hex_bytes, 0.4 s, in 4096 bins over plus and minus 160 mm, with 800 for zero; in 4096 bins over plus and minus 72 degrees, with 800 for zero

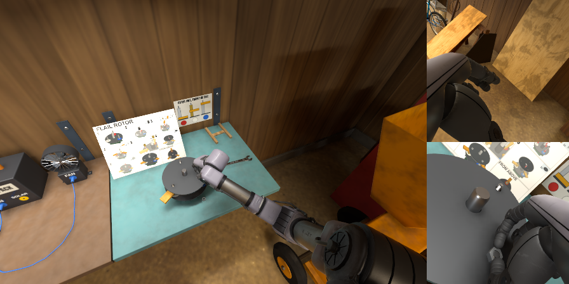R -59 727 504, 0 100 -1, -61 1 80, 4, tips 15 32 108, 22 58 109, 5 44 64, -12 42 56, -27 39 52. L -563 333 -273, -82 57 3, 3 0 100, 96, tips 15 12 123, 26 -105 124, 5 -106 125, -16 -106 122, -40 -102 103. Base. Head -58 45. Camera 854, 0 71 71, 100 0 0

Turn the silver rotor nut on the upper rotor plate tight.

7F17DF7FF80080BDB1FFF80080080080080080080080D7F97FE8107F07FE8087F3800800800800800800000800800800800800800800800800800800800800800800800800800800800
